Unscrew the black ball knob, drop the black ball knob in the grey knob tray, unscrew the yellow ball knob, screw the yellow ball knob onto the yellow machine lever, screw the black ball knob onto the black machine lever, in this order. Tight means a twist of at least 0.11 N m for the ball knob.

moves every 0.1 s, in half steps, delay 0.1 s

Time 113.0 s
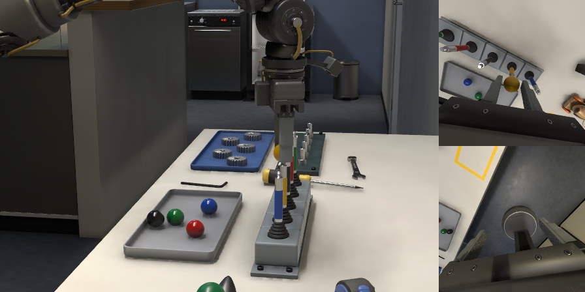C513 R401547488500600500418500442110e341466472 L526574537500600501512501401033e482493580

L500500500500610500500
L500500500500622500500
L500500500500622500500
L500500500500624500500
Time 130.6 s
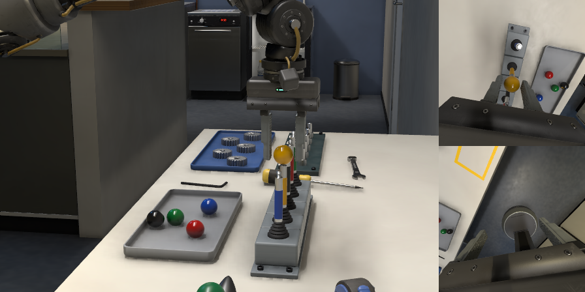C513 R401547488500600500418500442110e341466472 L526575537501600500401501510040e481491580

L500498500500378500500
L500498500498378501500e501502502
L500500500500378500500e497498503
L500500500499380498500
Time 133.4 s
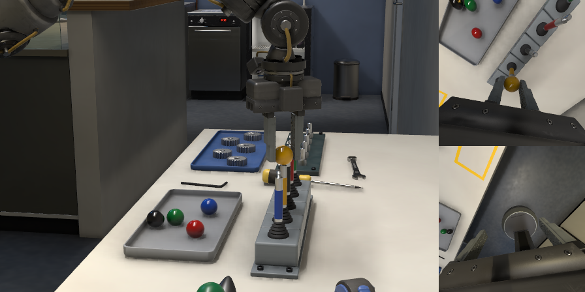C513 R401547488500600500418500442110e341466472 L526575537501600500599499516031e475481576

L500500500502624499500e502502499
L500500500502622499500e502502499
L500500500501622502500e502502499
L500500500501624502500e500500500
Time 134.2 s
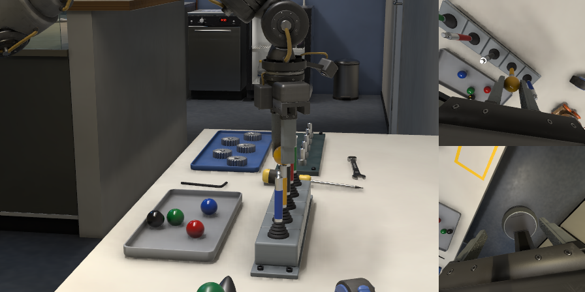C513 R401547488500600500418500442110e341466472 L526575537501600500525500403031e475481576

L500498500500502500500
hold
hold
L500500500500452500515
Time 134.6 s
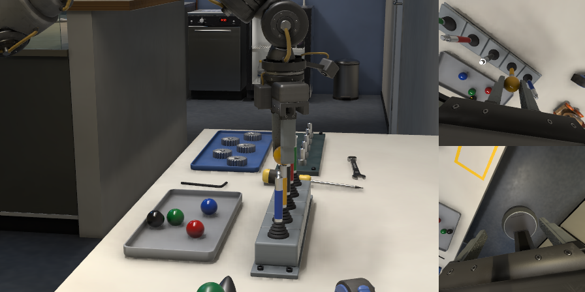C513 R401547488500600500418500442110e341466472 L526575537501600500523500403031e475481576

L500500500500406500509
L500500500500380500500e515524514
L498500501500378500500
L498500501500378500500
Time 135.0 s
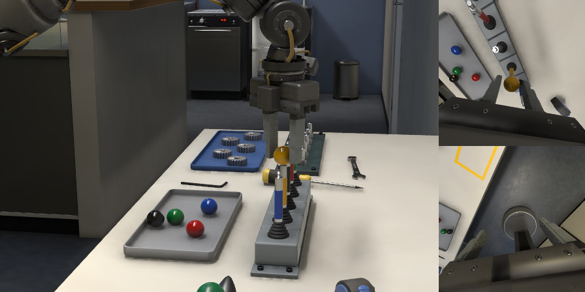C513 R401547488500600500418500442110e341466472 L526575537501600500575500433040e477483577

L498500501500378500500
L500498500499378498500e514526510
L500500500499378498500
L500500500498378501500
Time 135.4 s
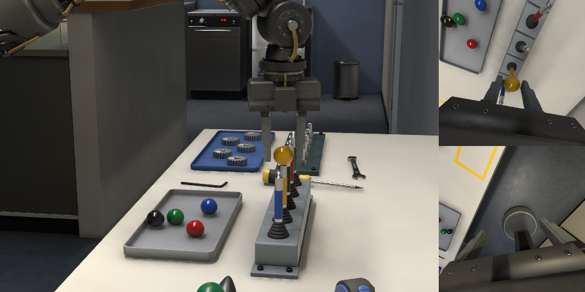C513 R401547488500600500418500442110e341466472 L526575537501600500599499511040e479488579

L498500501498380501500
L500498500500378500500e504510499
L498500499500378500500e501502498
L499500498500378500500e499498496
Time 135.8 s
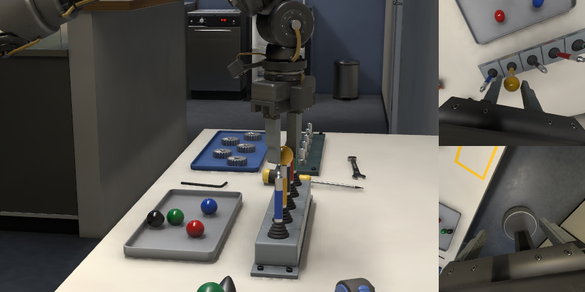C513 R401547488500600500418500442110e341466472 L526575537500600500558500582040e481492580

L500500500500380500500
L500498500500378500500e499502498
L501500502500378500500e498498501
L500498500499378498500e498494501
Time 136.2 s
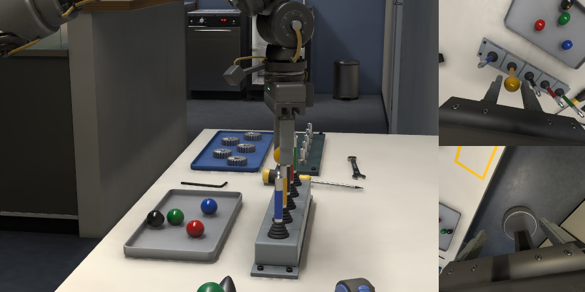C513 R401547488500600500418500442110e341466472 L526575537500600500479500598040e481492580

L498498501499378498500e500496500
L498500501500376500500
L498500501500376500500e500502500
L500500500500378500500e498496499
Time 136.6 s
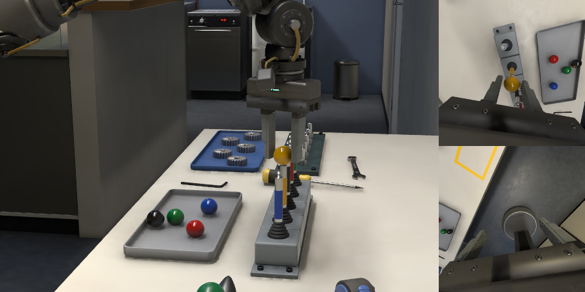C513 R401547488500600500418500442110e341466472 L526575538501600501413500549040e481492580

L500498500498380501500e498492499
L500500500498378501500
L498500501500378500500e501502502
L500500500500378500500e499498498
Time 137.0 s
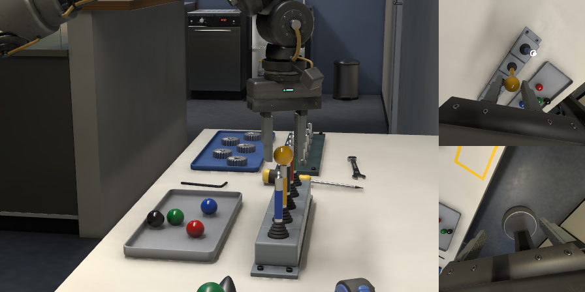C513 R401547488500600500418500442110e341466472 L526575537500600500405500468040e481492580

L499498498499378498500e499496496
L498500501500378500500
L498500501500392500460
L500500500500470500500
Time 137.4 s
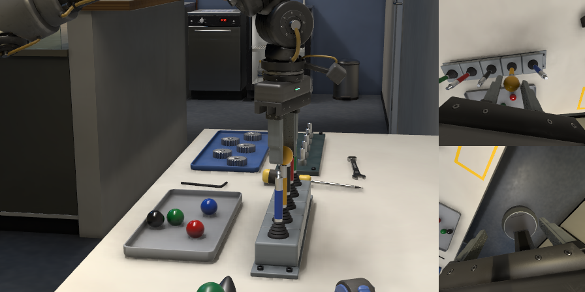C513 R401547488500600500418500442110e341466472 L526575537500600501459501409040e481492580

L500500500500556500500
L500500500500610500500
L500500500500622500500
L500500500500622500500
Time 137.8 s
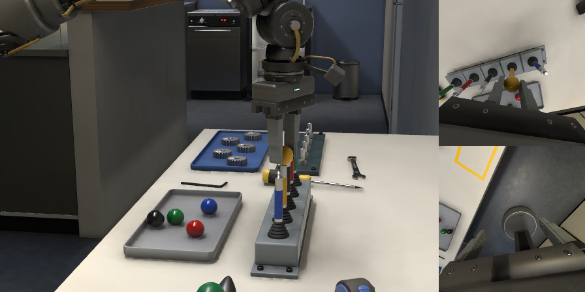C513 R401547488500600500418500442110e341466472 L526575537501600500429501429031e481491580

L500500500500622500500
L500500500502622499500
L500500500502622499500
L500500500502624499500
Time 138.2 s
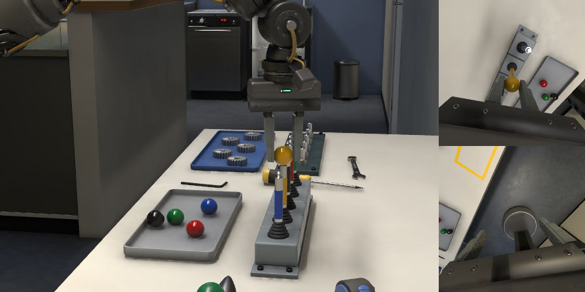C513 R401547488500600500418500442110e341466472 L526575537501600500400501505031e479487579

L500500500502622499500
L500500500502622499500
L500498500501622502500
L500498500501622502500e494494495
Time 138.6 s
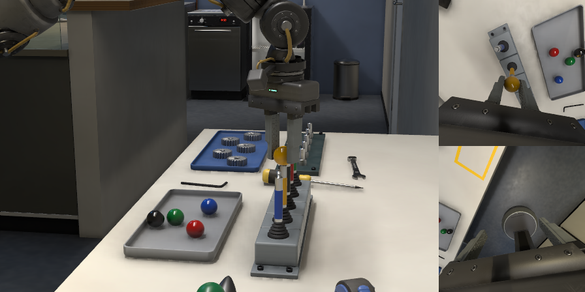C513 R401547488500600500418500442110e341466472 L526575537501600500437500578031e476482576

L500500500502624499500e500500500
L500500500502622499500e501502502
L500500500500622500500e500500500
L500500500500622500500e500500500
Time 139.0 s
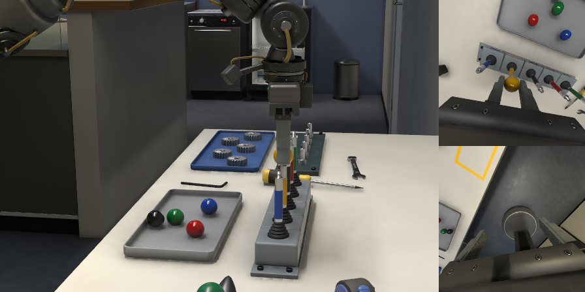C513 R401547488500600500418500442110e341466472 L526575537500600500516500599031e476481576

L500500500500622500500e500500500
L500498500500622500500e500500500
L500498500502622499500e500500500
L500498500502622499500e500500500
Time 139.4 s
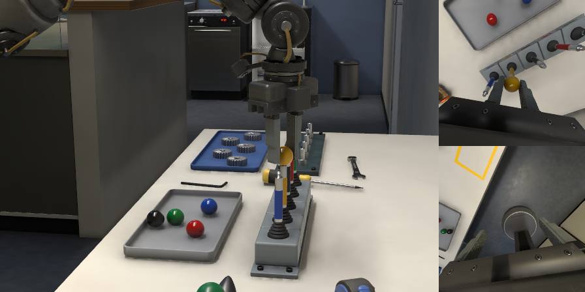C513 R401547488500600500418500442110e341466472 L526575537500600500584500554031e475481576

L500498500500622500500e500500500
L499498498500624500500e500500500
L499500498500624500500e500500500
L499500498500622500500e500500500
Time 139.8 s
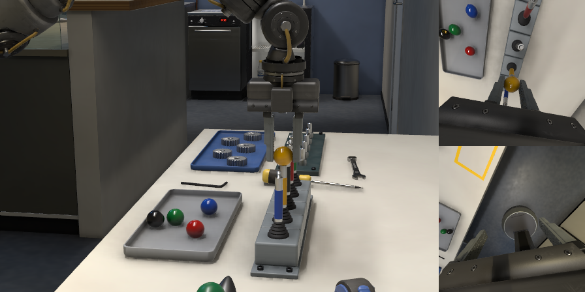C513 R401547488500600500418500442110e341466472 L526575538501600500597499474031e475481576

L500500500500624500500e500500500
L500500500501622502500e500500500
L500500500502616501500e500502500
L500498500502576499500
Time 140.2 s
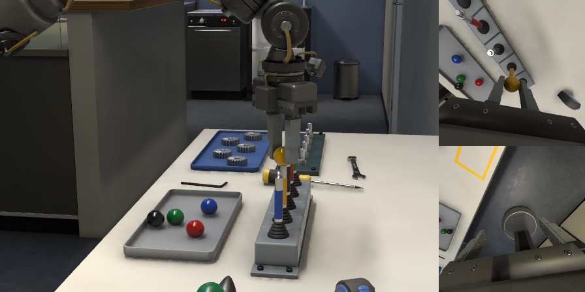C513 R401547488500600500418500442110e341466472 L526575537500600500546500411031e475481576

L500498500500534500500
hold
hold
L500498500500454500514
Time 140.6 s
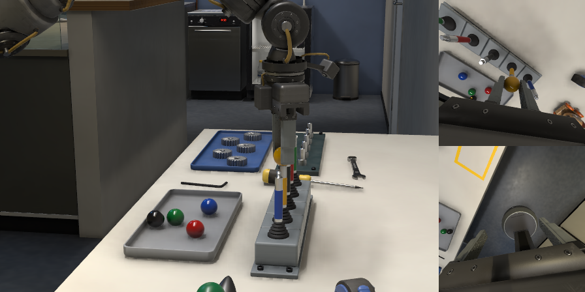C513 R401547488500600500418500442110e341466472 L526575537500600500523500403031e475481576

L500498500500406500509
L499498498500378500500
L498500501500376500500
L498502501499378498500e517526514
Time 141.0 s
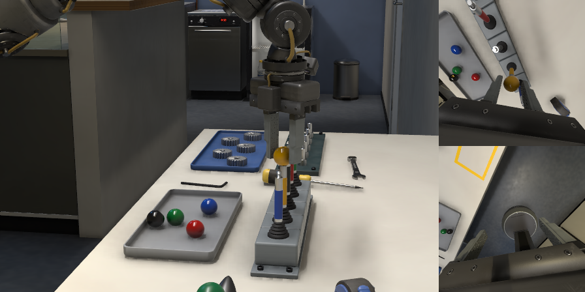C513 R401547488500600500418500442110e341466472 L526575537500600500575500434040e477483577

L498502501499378498500
L500500500500378500500
L500500500500378500500
L500498500500378500500
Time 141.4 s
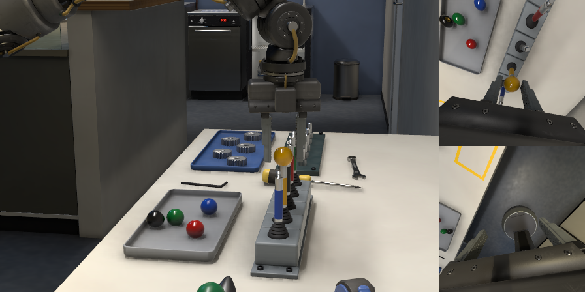C513 R401547488500600500418500442110e341466472 L526575537500600500599499511040e480488579

L498500501500378500500
L498500501498378501500
L500500500499378498500e503506503
L500500500499378498500e500498500
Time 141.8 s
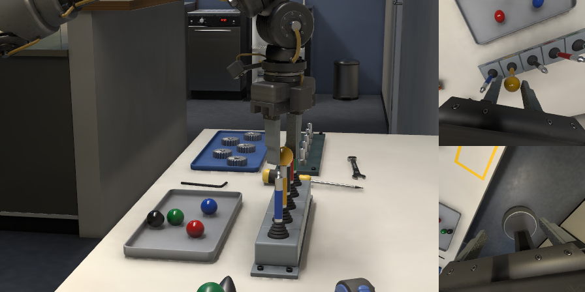C513 R401547488500600500418500442110e341466472 L526575537500600500558500581040e481492580

L499498498500378500500e496494501
L498498501500378500500
L500498500500378500500e499500502
L500500500500378500500e498498501
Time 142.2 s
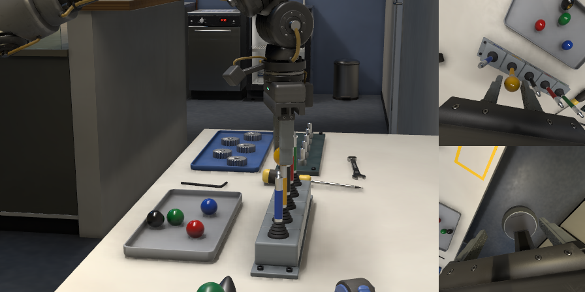C513 R401547488500600500418500442110e341466472 L526575537501600500478500598040e481492580

L500500500500378500500e498496499
L498500501500378500500
L498500501500378500500e499500504
L500500500499378498500e498496501
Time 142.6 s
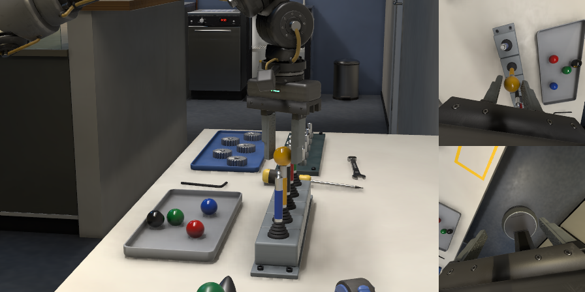C513 R401547488500600500418500442110e341466472 L526575537500600501413500550040e481492580

L500498500499378498500e499496496
L500498500500378500500e499502498
L500500500498376501500e501502498
L500500500498376501500e501500502
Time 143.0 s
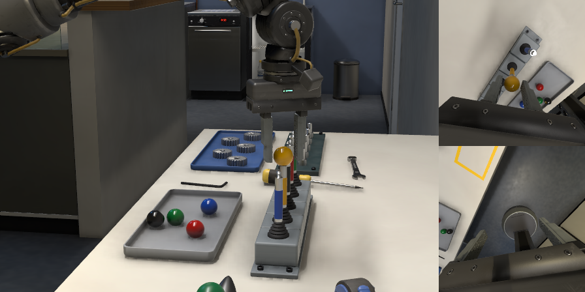C513 R401547488500600500418500442110e341466472 L526575537501600501405501469040e481492580

L498500501500376500500e499498502
L498500501500378500500
L500500500500378500500
L500500500499376498500e503508503
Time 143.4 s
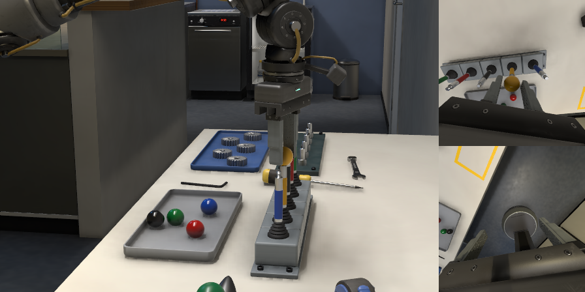C513 R401547488500600500418500442110e341466472 L526575538500600501459501409040e481492580

L500500500499392498460
L498500501500470500500
L498498501500556500500
L500498500500610500500
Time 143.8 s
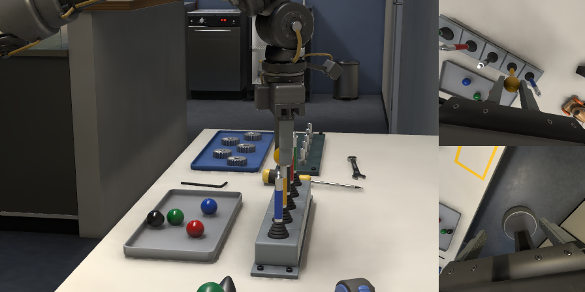C513 R401547488500600500418500442110e341466472 L526575537501600501504501400031e482493580

L500498500500622500500
L500498500501624502500
L500498500501624502500
L500498500500624500500
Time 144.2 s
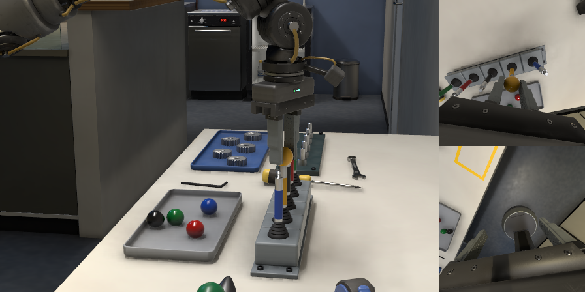C513 R401547488500600500418500442110e341466472 L526575537500600500429500429031e480489579

L500498500500622500500
L500498500502620499500
L500498500502622499500
L500498500500622500500
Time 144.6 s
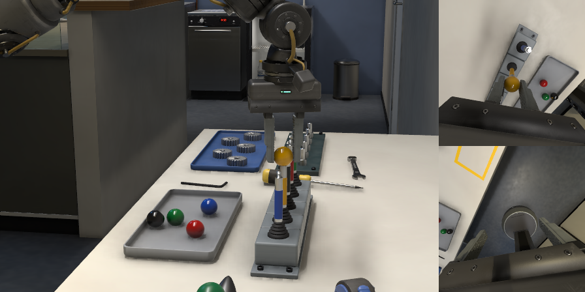C513 R401547488500600500418500442110e341466472 L526575537500600500400500505031e478485578

L500498500500622500500
L500498500500624500500e492488494
L500498500502622499500e498496499
L500498500502622499500e501500502
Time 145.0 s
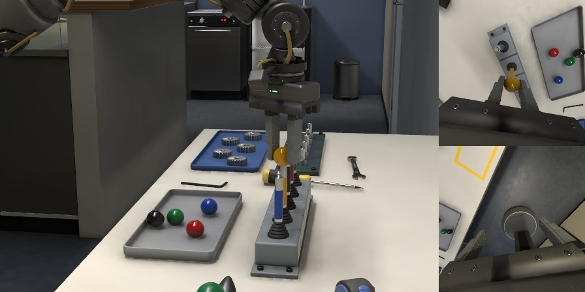C513 R401547488500600500418500442110e341466472 L526575537500600500437500578031e475482576

L500498500500622500500e500500500
L500498500500624500500e500500500
L500498500500622500500e500500500
L500498500500622500500e500498500
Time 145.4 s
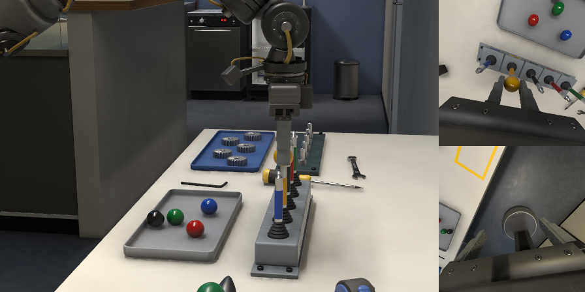C513 R401547488500600500418500442110e341466472 L526575537500600500515500599031e476482576

L500498500500624500500e499498498
L500498500500624500500e500500500
L500498500500624500500e500500500
L500498500500624500500e500500500
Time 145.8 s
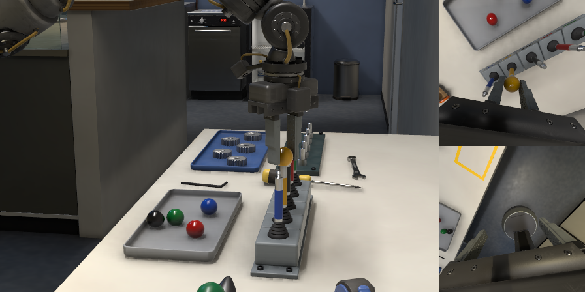C513 R401547488500600500418500442110e341466472 L526575537500600500584500554031e476482576

L500498500500622500500e500500500
L500498500502622499500e500502500
L500498500502622499500e500500500
L500498500500622500500e500500500
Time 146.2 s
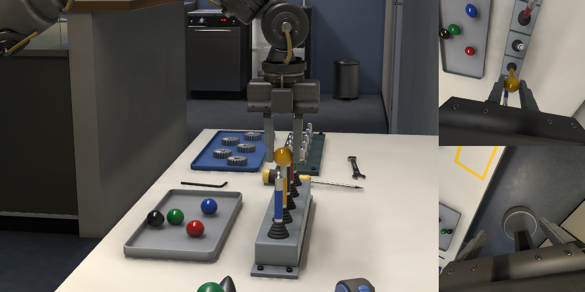C513 R401547488500600500418500442110e341466472 L526575537501600501597500474031e476482576

L500498500500622500500e500498500
L500498500500622500500e500500500
L500498500500614500500e499498498
L500498500500576500500
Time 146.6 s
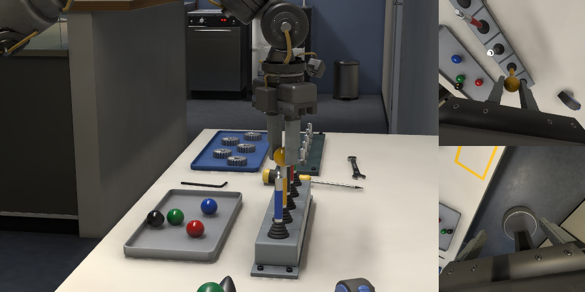C513 R401547488500600500418500442110e341466472 L526575537501600500546500411031e476482576

L500498500500534500500
hold
hold
L500498500500454500515
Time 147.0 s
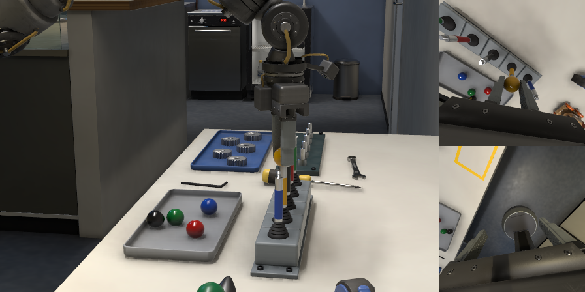C513 R401547488500600500418500442110e341466472 L526575537500600500523500403031e475481576

L500498500500406500509e514520510
L500498500500380500500
L498502501500378500500
L498502501500378500500
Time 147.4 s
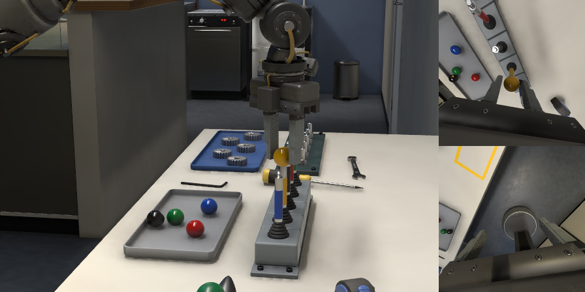C513 R401547488500600500418500442110e341466472 L527575537501600500575500433040e477484577

L498500501500378500500
L500498500500378500500e513526509
L498500501500378500500
L500500500500378500500
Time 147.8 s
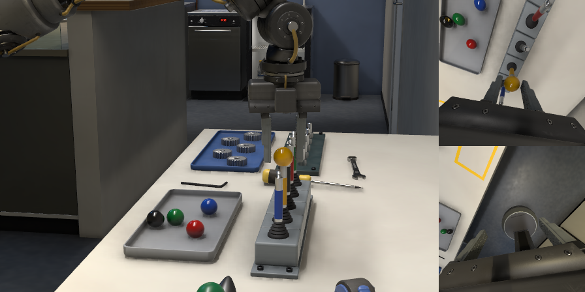C513 R401547488500600500418500442110e341466472 L526575537500600500599500511040e480488579

L500500500500380500500
L500498500499378498500e506510505
L498500501499378498500e502502501
L498500501500376500500e499498502
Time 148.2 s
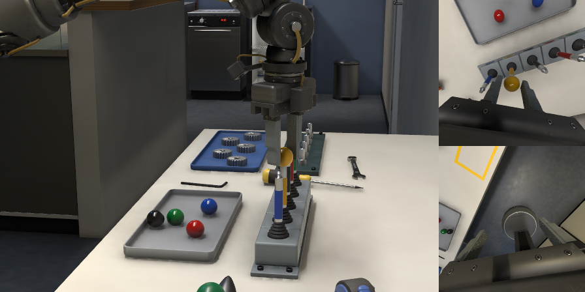C513 R401547488500600500418500442110e341466472 L526575537501600500559499581040e481492580

L498500501500376500500e498498501
L500498500500376500500
L499498498500378500500e499502498
L500500500500378500500e498498501
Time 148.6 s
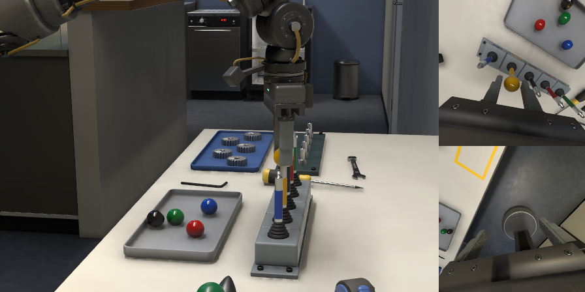C513 R401547488500600500418500442110e341466472 L526575538500600500478500598040e481492580

L500500500499380498500e498494501
L500500500499378498500
L500500500500376500500e499502498
L500500500498376501500e499498498
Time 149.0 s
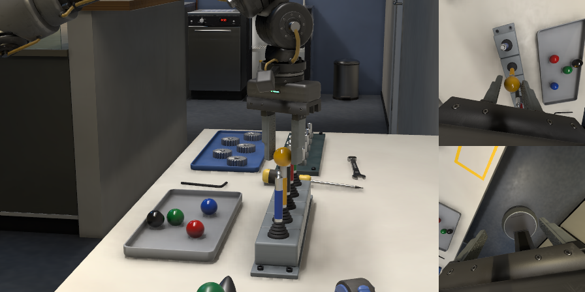C513 R401547488500600500418500442110e341466472 L526575537501600500413501550040e481492580

L500498500500378500500e496494501
L498498501500378500500
L498498501500376500500e500500500
L500500500500376500500e499498502
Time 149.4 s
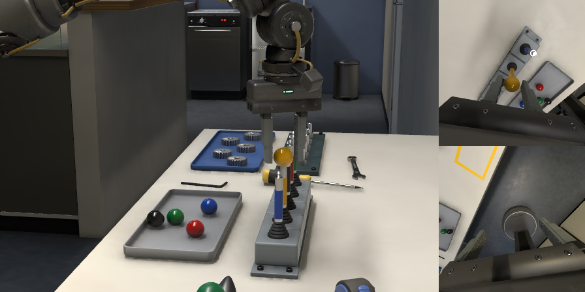C513 R401547488500600500418500442110e341466472 L526575537500600501405500469040e481492580

L499500498499392498460
L498500501500472500500e496492499
L500500500500556500500
L500498500500610500500
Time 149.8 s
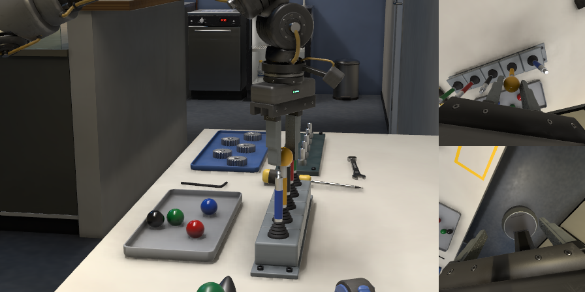C513 R401547488500600500418500442110e341466472 L526575537500600501428501431032e481492580

L500498500500622500500
L500498500500624500500
L500498500500622500500
L500498500502624499500
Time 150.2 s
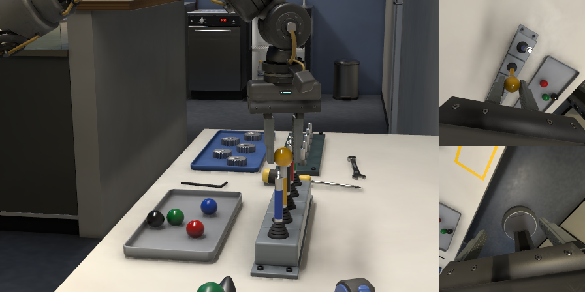C513 R401547488500600500418500442110e341466472 L526576537501600500400501505031e479487579

L500498500502622499500
L500498500502622499500
L500498500500622500500
L500498500502622499500e494492494
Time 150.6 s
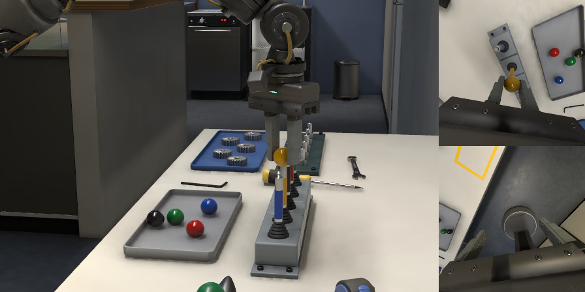C513 R401547488500600500418500442110e341466472 L526576537501600500437500578031e476483577

L500498500502620499500e499500498
L500498500502620499500e502502499
L500498500501624502500e499500498
L500498500502622501500e499500498
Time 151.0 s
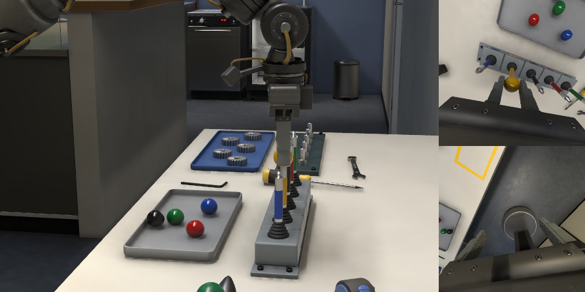C513 R401547488500600500418500442110e341466472 L526576537501600500516500599031e476482576

L500498500502622499500e499500498
L500498500500622500500e500500500
L500498500500622500500e498498501
L500498500500624500500e500498500
